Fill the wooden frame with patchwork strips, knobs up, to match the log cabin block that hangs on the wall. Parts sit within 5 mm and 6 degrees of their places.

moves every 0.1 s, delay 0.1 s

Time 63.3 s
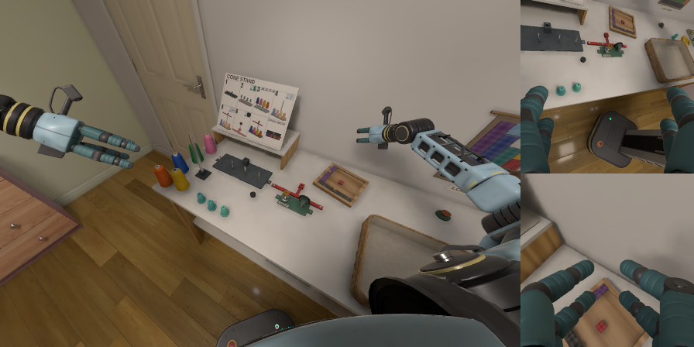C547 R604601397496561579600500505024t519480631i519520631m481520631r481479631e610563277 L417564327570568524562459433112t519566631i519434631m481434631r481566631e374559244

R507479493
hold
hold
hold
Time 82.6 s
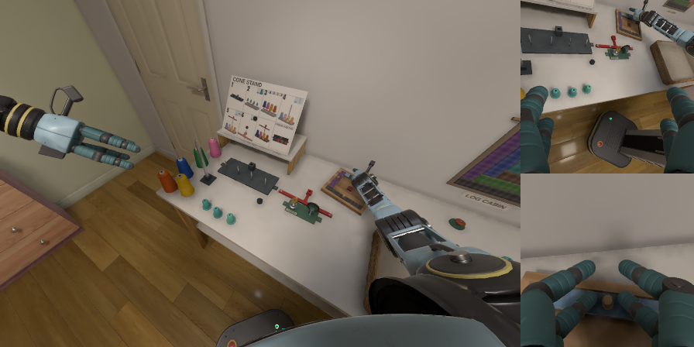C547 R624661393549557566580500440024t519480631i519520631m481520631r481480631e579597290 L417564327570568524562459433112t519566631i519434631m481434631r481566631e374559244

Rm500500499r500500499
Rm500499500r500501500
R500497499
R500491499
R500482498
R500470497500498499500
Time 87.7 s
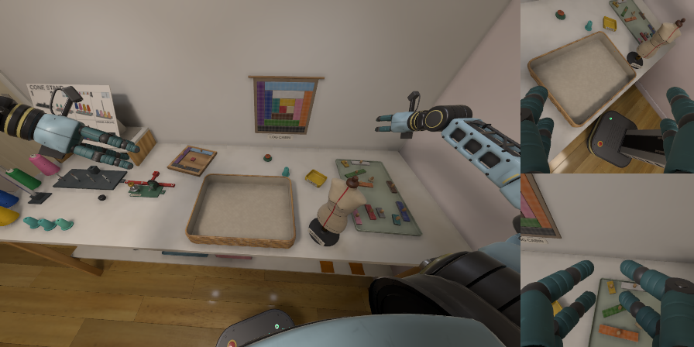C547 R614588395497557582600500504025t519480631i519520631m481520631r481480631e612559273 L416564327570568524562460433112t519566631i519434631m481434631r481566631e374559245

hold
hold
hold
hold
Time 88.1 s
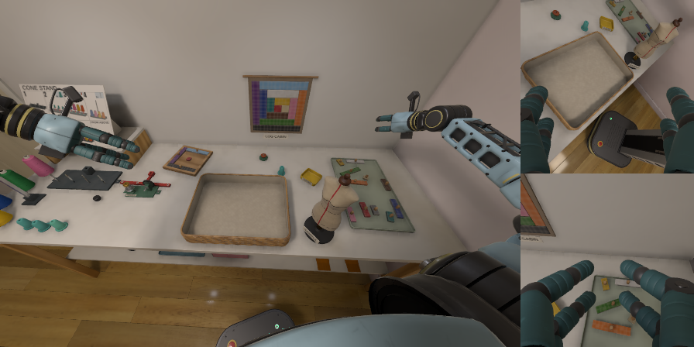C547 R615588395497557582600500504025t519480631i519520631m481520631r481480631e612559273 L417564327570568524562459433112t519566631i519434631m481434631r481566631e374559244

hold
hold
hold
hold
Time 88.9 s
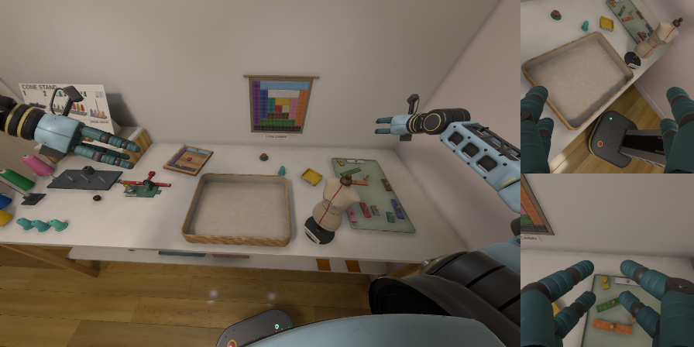C547 R615593393500557582600500501025t519480631i519520631m481520631r481480631e612563271 L417564327570568524562459433112t519566631i519434631m481434631r481566631e374559244

R501556491500512500500
R502561493500514500500
R503564495500515500500
R503566498500515500500
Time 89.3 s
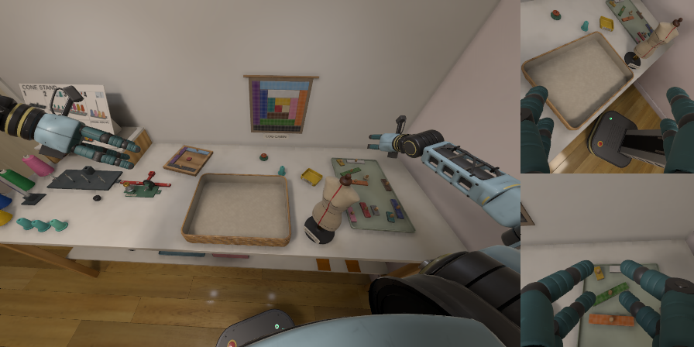C547 R616612391512558581599500486025t519480631i519520631m481520631r481480631e611569271 L417564327570568524562460433112t519566631i519434631m481434631r481566631e374559244

R502566501500515500500
R501565503500515500500
R500562504500514500500
R500559503500512500500
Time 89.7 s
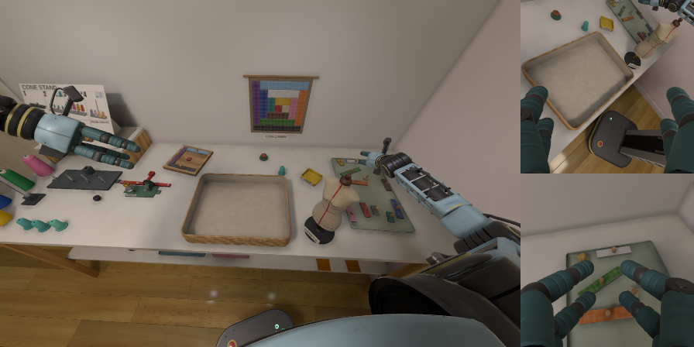C547 R618635392525558578595500469025t519480631i519521631m481520631r481480631e600588275 L417564327570568524562460433112t519566631i519434631m481434631r481566631e374559244

R499551502500509500500
R499543500500506500500
R500533499500504500500e478512513
R500525498e484506511
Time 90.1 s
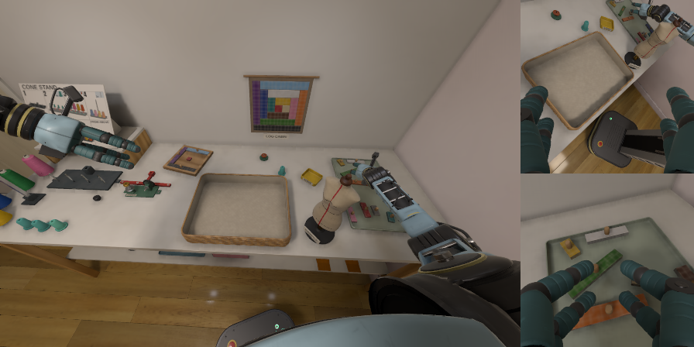C547 R618650393532557575592500461025t519480631i519520631m481520631r481480631e591596279 L417564327570568524562460433112t519566631i519434631m481434631r481566631e374559244

R500515498
hold
hold
hold
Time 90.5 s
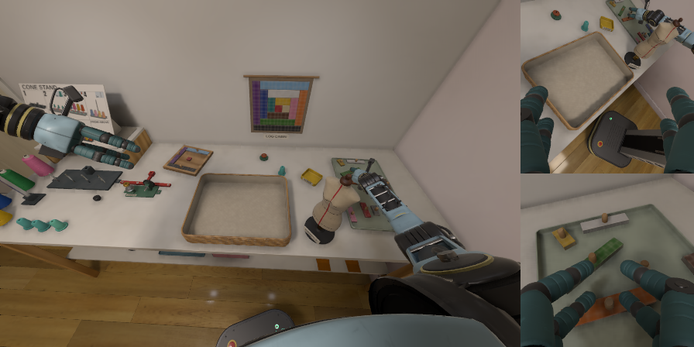C547 R618657393534558575591500459025t519480631i519520631m481520631r481480631e587597281 L417564327570568524562460433112t519566631i519434631m481434631r481566631e374559244

hold
R501503498t500504500i500496500m500495500r500505500
R502507498
R501510498t500504500i500496500m500495500r500505500
R500510499t500504500i500496500m500495500r500505500
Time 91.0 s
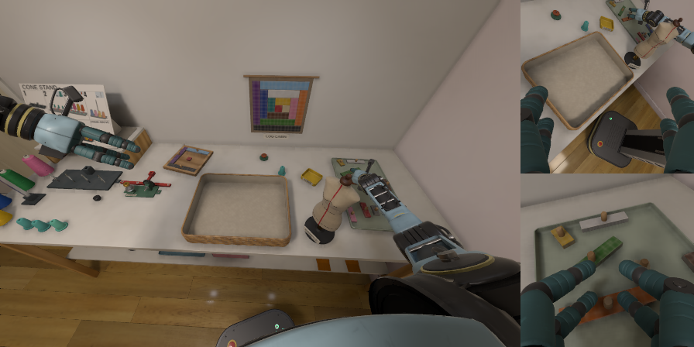C547 R619659393534558575591500459019t519483631i519518631m481517631r481483631e586598282 L417564327570568524562460433112t519566631i519434631m481434631r481566631e374559244

R500508499t500504500i500496500m500495500r500505500
R500505499t500504500i500496500m500495500r500505500
Rt500504500i500496500m500497500r500505500
R500501498t500504500i500496500m500500499r500500499
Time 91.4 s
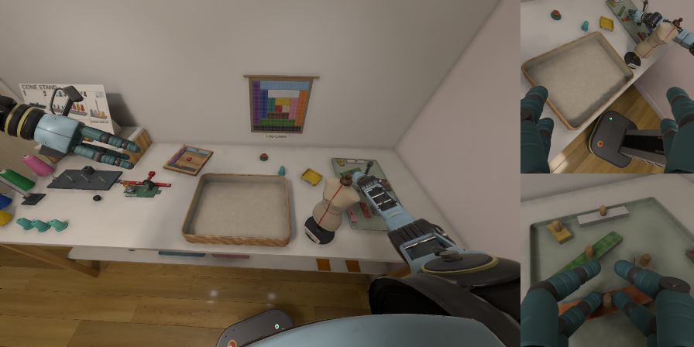C547 R619662393534558575591500459010t519487631i519513631m481513632r481487632e584598284 L417564327570568524562460433112t519566631i519434631m481434631r481566631e374559244

Rt500504500i500496500m500500499r500500499
Rt500504500i500496500
Rt500504500i500496500
Rt500504500i500496500
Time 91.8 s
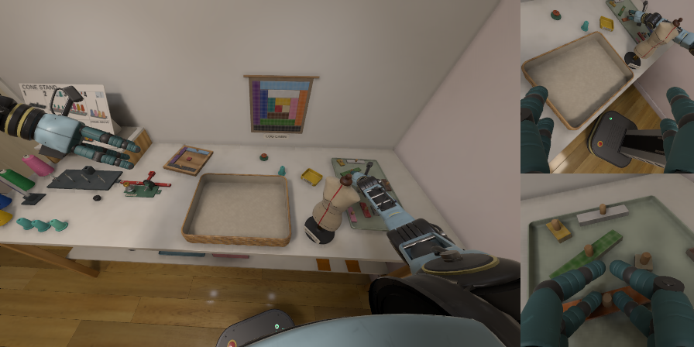C547 R619662393534558575591500459001t519492631i519509631m481513631r481487631e584598284 L417564327570568524562459433112t519566631i519434631m481434631r481566631e374559244

R500497499t500502500i500500501
R500494499t500502499i500496498m500495498r500506498
R499488499t500505497i500490495m500489496r500511496
R499484499t500509495i500484492m500484493r500517493
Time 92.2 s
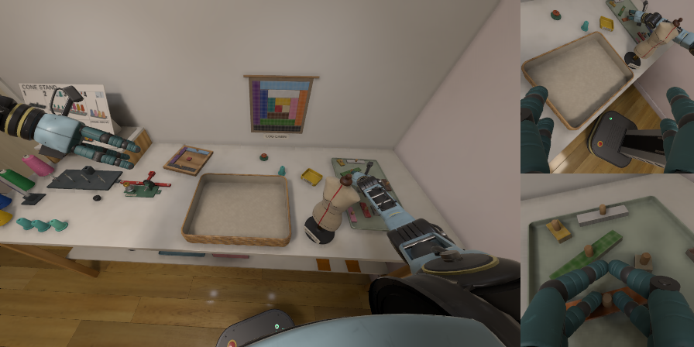C547 R619662393534558574591500459000t519494631i519508631m481513631r481487631e585598284 L417564327570568524562459433112t519566631i519434631m481434631r481566631e374559244

R500480498t500503498i500494497m500493497r500507497
R500478498t500501500i500498499m500497499r500504499
R499471499500499500500t500500499
R498463499500497500500m500496499
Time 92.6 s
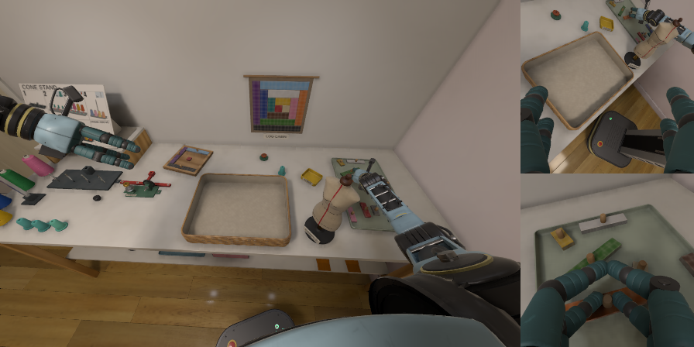C547 R619655393534558574591500459000t519494630i519507630m481512631r481488631e589597280 L417564327570568524562459433112t519566631i519434631m481434631r481566631e374559244

R495452500500493500500t500501499r500504498e529478489
R492443500500490500500e534469489
R488437501500487500500e535461491
R484434502500485500500e532457493
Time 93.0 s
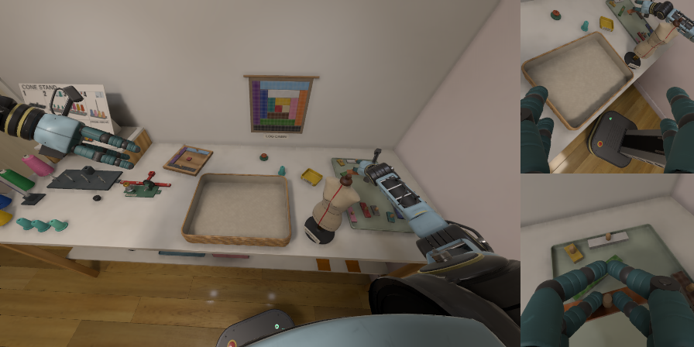C547 R617639393528558577594500466000t519493630i519507630m481513631r481488631e600588275 L417564327570568524562459433112t519566631i519434631m481434631r481566631e374559244

R481432502500483500500t500502500e529452496
R479432502500482500500e525448498
R477432502500482500500e521444499
R477432502500483500500e515448501
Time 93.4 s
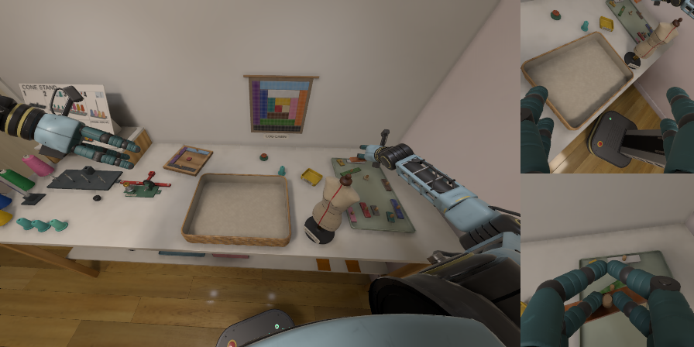C547 R611617394513558581599499484000t519494631i519507630m481513631r481488631e609571274 L417564327570568524562459433112t519566631i519434631m481434631r481566631e374559244

R477434501500484500500e509463501
R479436501500485501500e504476501
R481442500500487501500e502482502
R485450499501490501500e501485503
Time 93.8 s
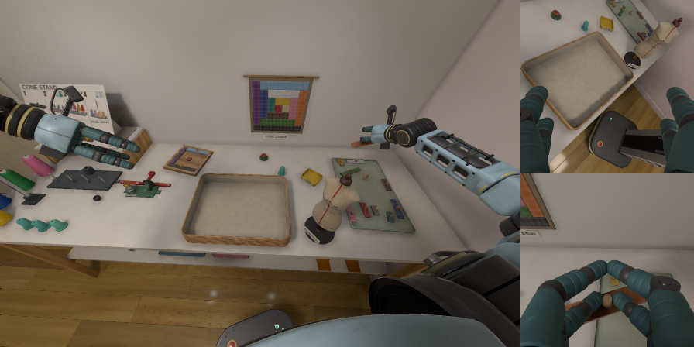C547 R603595396499558581600500502000t519494631i519507630m481513631r481488631e611560274 L417564327570568524562459433112t519566631i519434631m481434631r481566631e374559244

R491467498501493500500
R495483497
hold
hold
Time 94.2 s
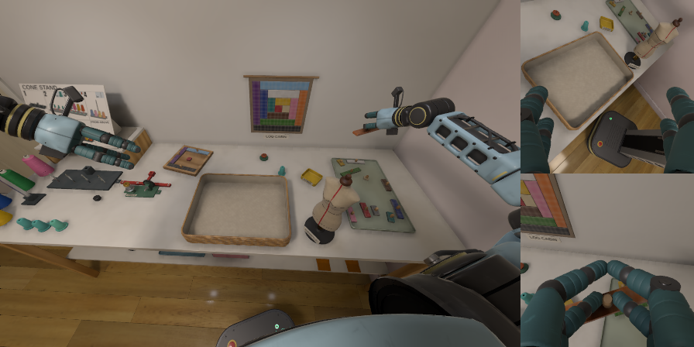C547 R600585396492558581600500510000t519494631i519507630m481513631r481488631e612559275 L417564327570568524562459433112t519566631i519434631m481434631r481566631e374560244

R500499498
hold
hold
hold
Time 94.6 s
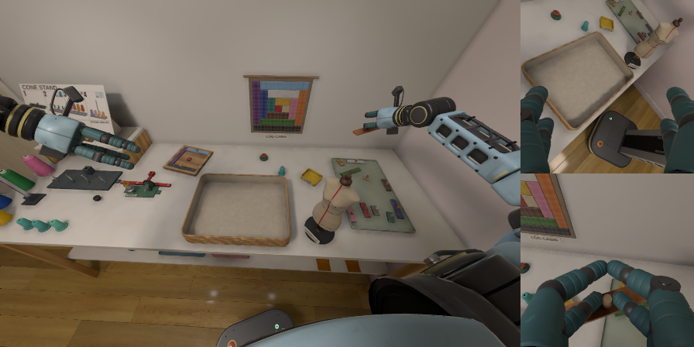C547 R600585396492557581600500510000t519494631i519507630m481513631r481488631e612558275 L417564327570568524562459433112t519566631i519434631m481434631r481566631e374559244

B502502502
B507507508
B515514517
B523522526
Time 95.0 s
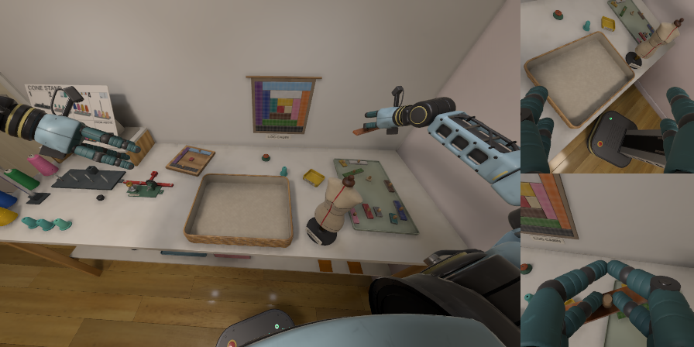C547 R599585396492557582600500510000t519494631i519507630m481513631r481488631e609558276 L416564327569568524562460433112t519566631i519434631m481434631r481566631e372560245

B530529533
B536535539
B540540545
B543544550
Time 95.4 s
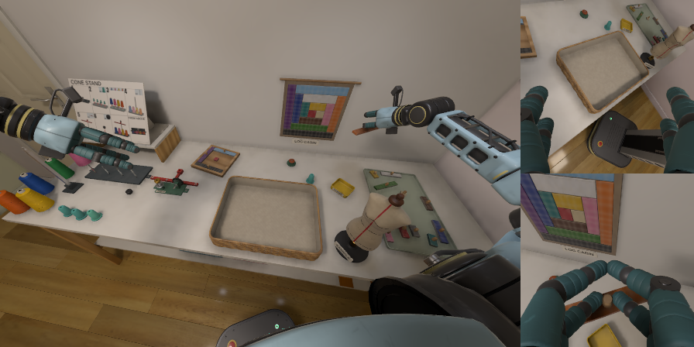C547 R599585396492557581600500510000t519494631i519507630m481513631r481488631e611558274 L416565327570568524562459433112t519566631i519434631m481434631r481566631e374560244

B545546552
B546546552
B546546552
B544544550
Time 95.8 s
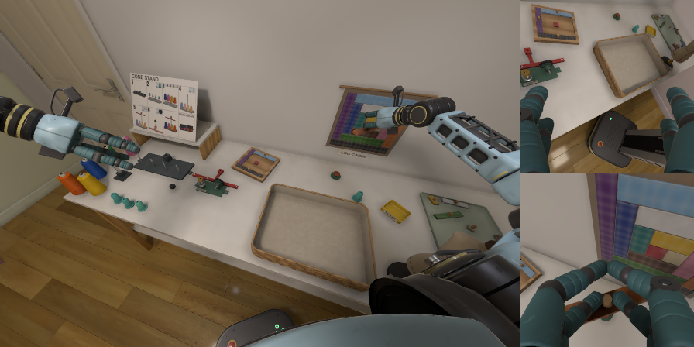C547 R600585396492558581600500510000t519494631i519507630m481513631r481488631e612558274 L417564327570568524562459433112t519566631i519434631m481434631r481566631e374559243

B540541547
B536536542
B531530535
B525524527
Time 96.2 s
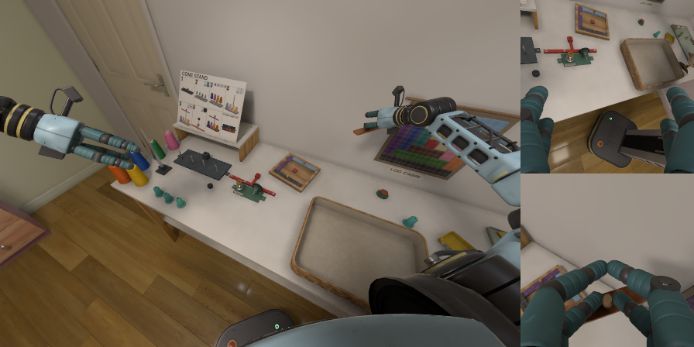C547 R601584396492557581600499510000t519494631i519507630m481513631r481488631e613559274 L417565326570567524562459433112t519566631i519434631m481434631r481566631e375559243

B517517519
B509509511
hold
hold
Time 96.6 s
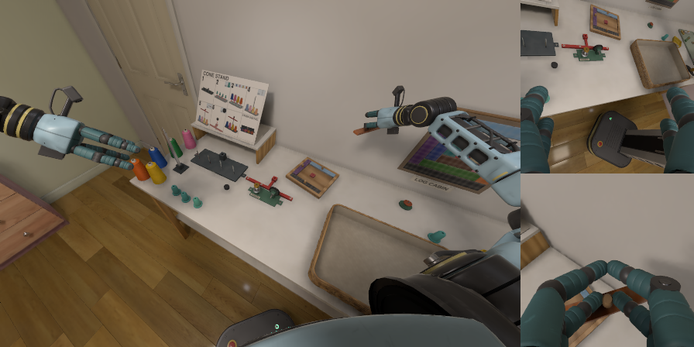C547 R601584396492557581600499510000t519494631i519507630m481513631r481488631e613559274 L417565326570567524562459433112t519566631i519434631m481434631r481566631e375559243

hold
hold
hold
hold
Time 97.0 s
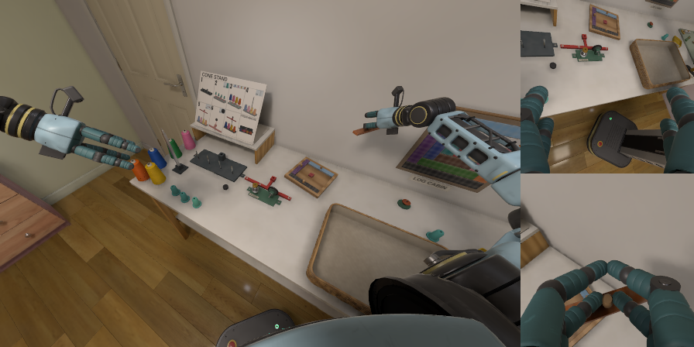C547 R600585396492557581600500510000t519494631i519507630m481513631r481488631e611558275 L417564327570568524562460433112t519566631i519434631m481434631r481566631e374560244

hold
hold
hold
hold
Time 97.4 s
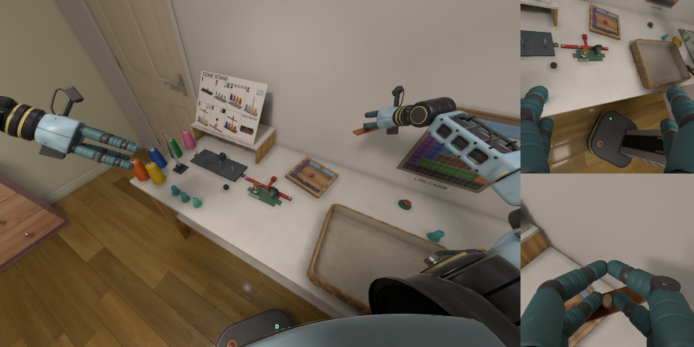C547 R600585396492557582600500510000t519494631i519507630m481513631r481488631e611558275 L417564327570568524562460433112t519566631i519434631m481434631r481566631e374559244

hold
hold
hold
hold
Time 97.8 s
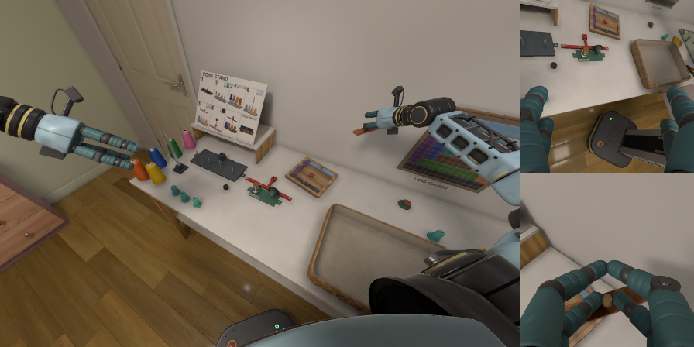C547 R600585396492557582600500510000t519494631i519507630m481513631r481488631e612558275 L417564327570568524562459433112t519566631i519434631m481434631r481566631e374559244

R495508495500499500500
R489519494500497500500
R482531492500495500500
R479540491500493500500
R476549491500491500500
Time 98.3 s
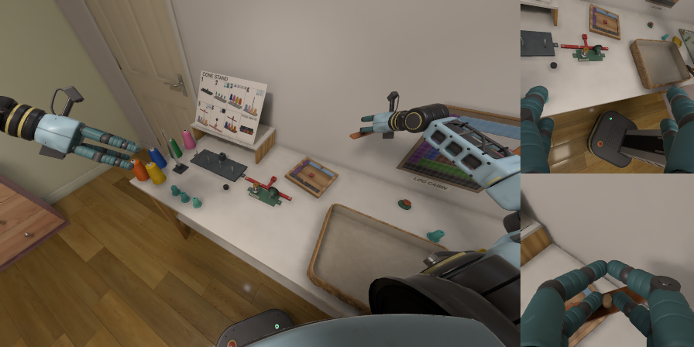C547 R596592395489558581599500513000t519494631i519507630m481513631r481488631e611564274 L417564327570568524562460433112t519566631i519434631m481434631r481566631e374560244

R475554492500490500500
R475557493500489500500
R475559494500488500500
R476559495500488500500
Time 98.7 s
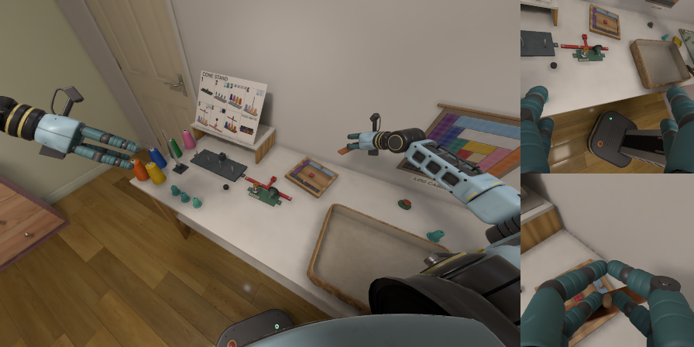C547 R588611393480558579597500525000t519494631i519507630m481513631r481488631e609573273 L417564327570568524562460433112t519566631i519434631m481434631r481566631e374559244

R478560496500488500500
R481561497500489500500
R483561498500489500500
R486558499500490500500
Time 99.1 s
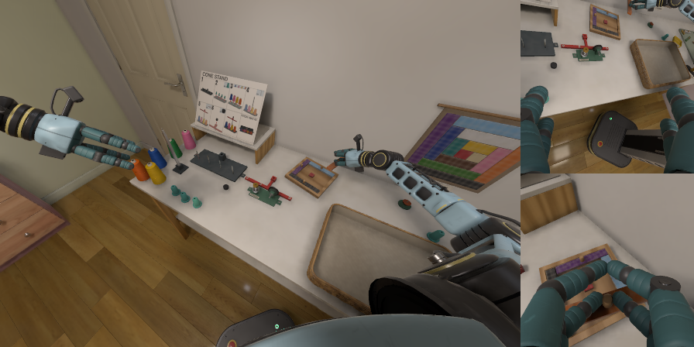C547 R581632392469558576593500538000t519494631i519507630m481513631r481488631e601587275 L417564327570568524562460433112t519566631i519434631m481434631r481566631e374559244

R488554499501492500500
R492547499501494500500
R495540498
R498530498
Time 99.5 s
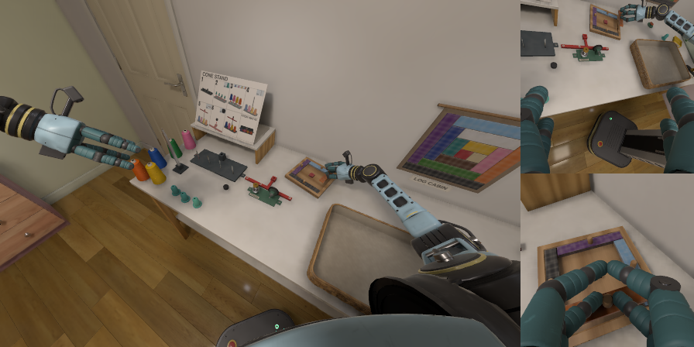C547 R577650392462557573589500546000t519494631i519507630m481513631r481488631e590596279 L417564327570568524562460433112t519566631i519434631m481434631r481566631e374559244

R498522498
R499513498
hold
hold
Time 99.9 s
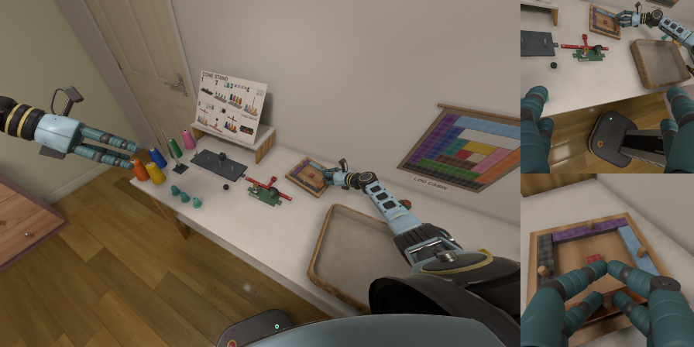C547 R577657392461557573588500547000t519494631i519507630m481513631r481488631e586598281 L417564327570568524562460433112t519566631i519434631m481434631r481566631e374559244

hold
hold
R500499500
R500500501500501500500
R500501501
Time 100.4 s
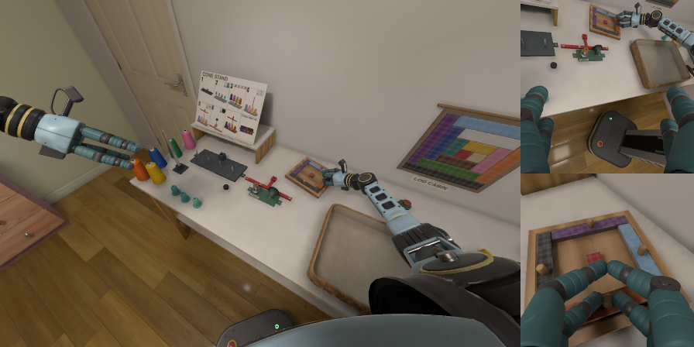C547 R577658392462557573588500547000t519494631i519507630m481513631r481488631e586599281 L417564327570568524562459433112t519566631i519434631m481434631r481566631e374560244

R500501500
R500502500
R500504499
R500505499
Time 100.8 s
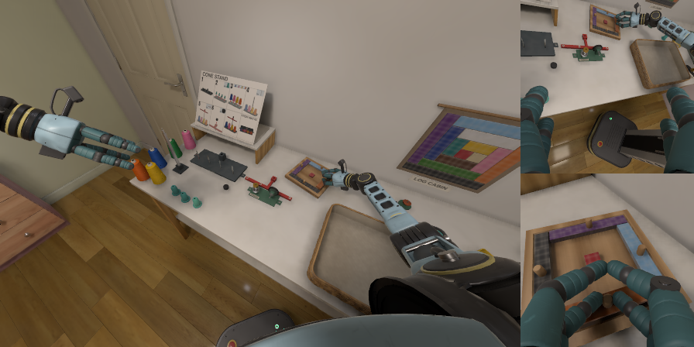C547 R577658393462557573589500546000t519494631i519507630m481513631r481488631e585599282 L417564327570568524562459433112t519566631i519434631m481434631r481566631e374559244

R499506498
R500505498
R502503497
R502502497
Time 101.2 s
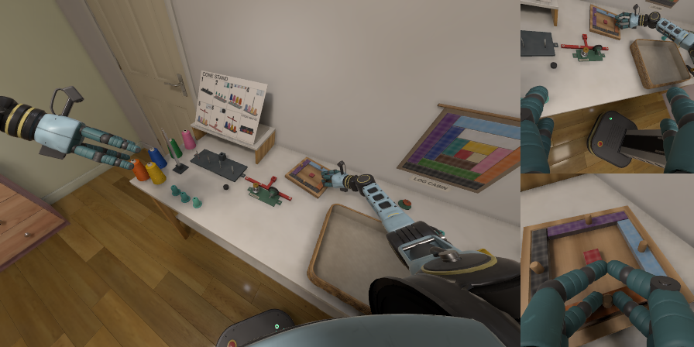C547 R577661392462557573589500546000t519494631i519507630m481513631r481488631e583599283 L417564327570568524562459433112t519566631i519434631m481434631r481566631e374559244

R502502497
hold
hold
hold
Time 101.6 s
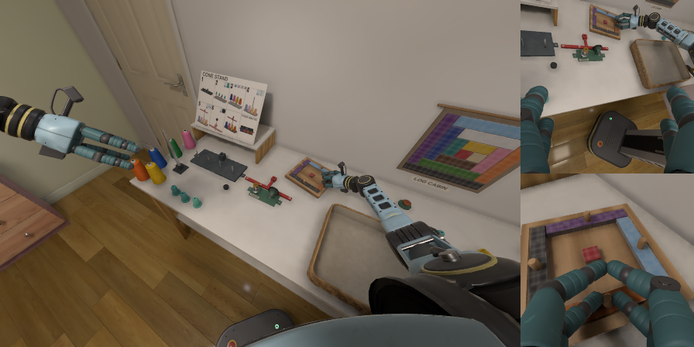C547 R577661392462557573589500546000t519494631i519507630m481513631r481488631e583599283 L417564327570568524562460433112t519566631i519434631m481434631r481566631e374560244

hold
hold
Rt500498500i500501499m500499499r500501499
Rt500491500i500508500m500504500r500496500
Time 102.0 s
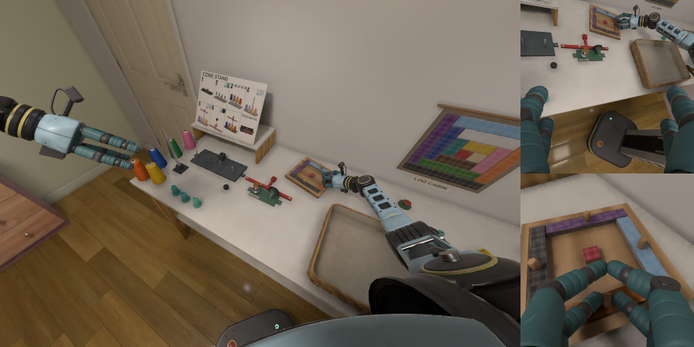C547 R577661392462557573589500546000t519493631i519507630m481513631r481488631e583599283 L417564327570568524562459433112t519566631i519434631m481434631r481566631e374560244

Rt500487500i500512500m500507500r500493500
Ri500512501m500507500r500492500
Rr500495501
hold
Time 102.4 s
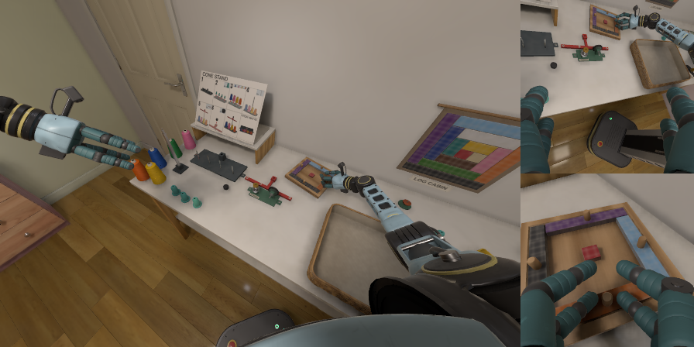C547 R577662392462557573589500546022t519481631i519519631m481519631r481481631e583599283 L417564327570568524562459433112t519566631i519434631m481434631r481566631e374559244

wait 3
R500497499
R500491499
R500482499
R502471498500501500500
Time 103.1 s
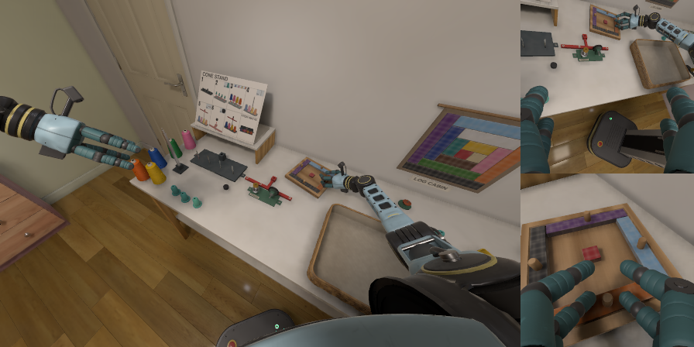C547 R577660392462557573589500546024t519480631i519520631m481520631r481480631e585599282 L417564327570568524562459433112t519566631i519434631m481434631r481566631e374559244

R505461496500502500500e530483487
R509450494500502500500e537475485
R512443492500503500500e539469485
R515439492500503500500
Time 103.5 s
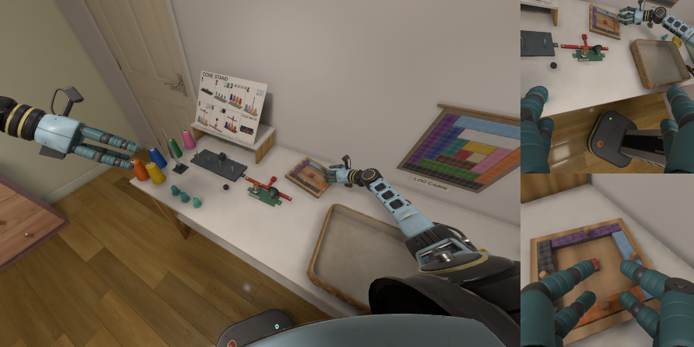C547 R580647391464558574590500544024t519480631i519520631m481520631r481480631e597592276 L417564327570568524562459433112t519566631i519434631m481434631r481566631e374560244

R518437492500504500500
R520437493500504500500
R521437494500504500500
R522437496499504500500
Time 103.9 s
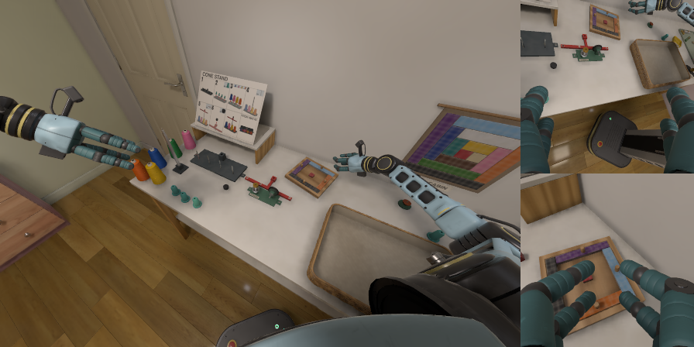C547 R586626389468558575592499539024t519480631i519520631m481520631r481480631e607578272 L417564327570568524562459433112t519566631i519434631m481434631r481566631e374560244

R522437498499504500500
R522437501500504500500
R523438503500504500500
R522440506500504500500
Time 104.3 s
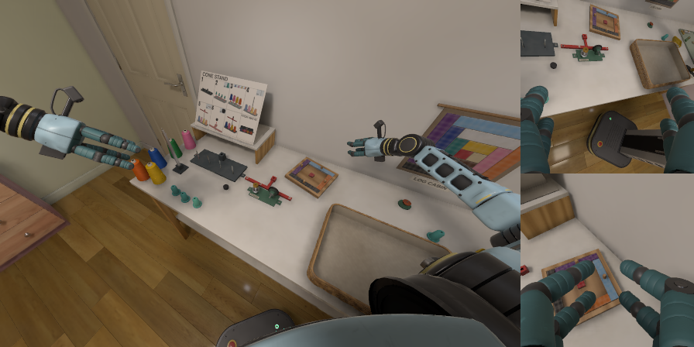C547 R594605389472558576594500535024t519480631i519520631m481520631r481480631e611567270 L417564327570568524562459433112t519566631i519434631m481434631r481566631e374560244

R521444508500504500500
R518450511
R515458511500503500500
R510471507
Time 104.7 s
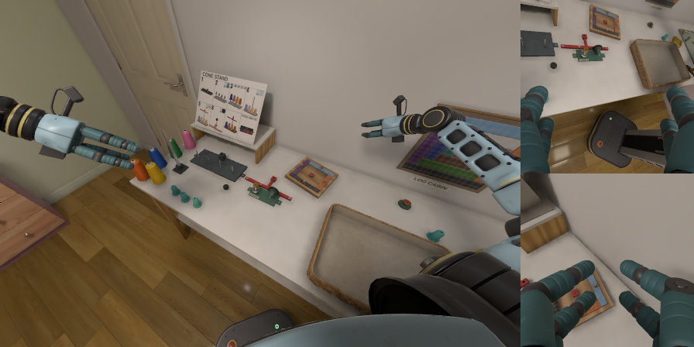C547 R601587392475559577595500531024t519480631i519520631m481520631r481480631e612558274 L417564327570568524562459433112t519566631i519434631m481434631r481566631e374560244

hold
hold
hold
hold
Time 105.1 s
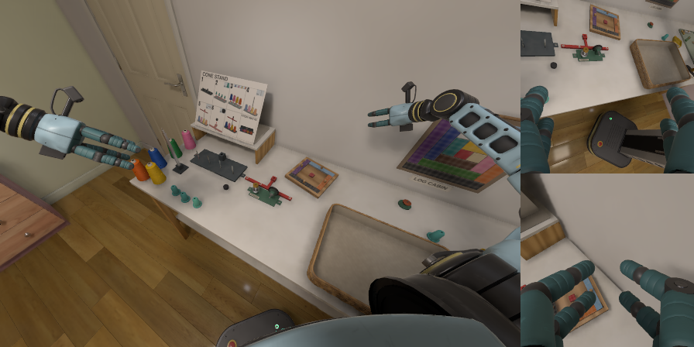C547 R603582394476559577596500529024t519480631i519520631m481520631r481480631e612554275 L417564327570568524562459433112t519566631i519434631m481434631r481566631e374560244

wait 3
R498499497
hold
R499499497
hold
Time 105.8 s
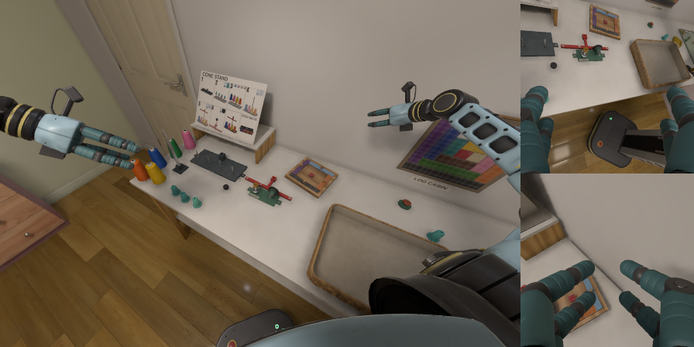C547 R603582394476559577596500529024t519480631i519520631m481520631r481480631e612554275 L417564327570568524562460433112t519566631i519434631m481434631r481566631e374559244

hold
B499499500
R499499497 B495495499
B489489497
B483483495
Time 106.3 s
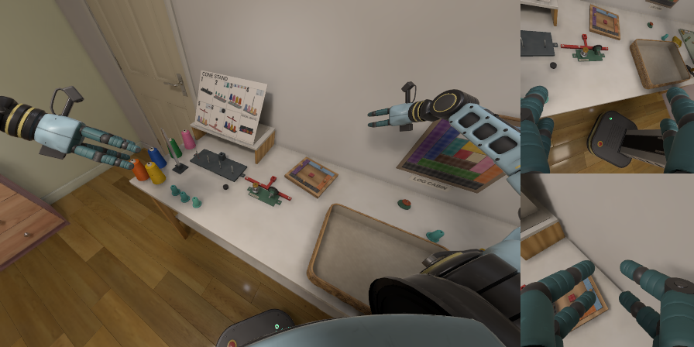C547 R604582394476559577596500529024t519480631i519520631m481520631r481480631e614555273 L417565326570568524562459433112t519566631i519434631m481434631r481566631e377559243

B477478494
B472473493
B468468491
B464464490
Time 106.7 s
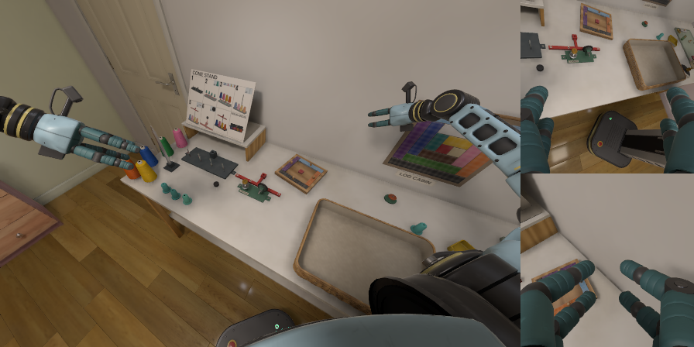C547 R603582394476559577596500529024t519480631i519520631m481520631r481480631e612555274 L417564326570568524562459433112t519566631i519434631m481434631r481566631e375559243

B460460489
B457457489
B454455488
B452453487
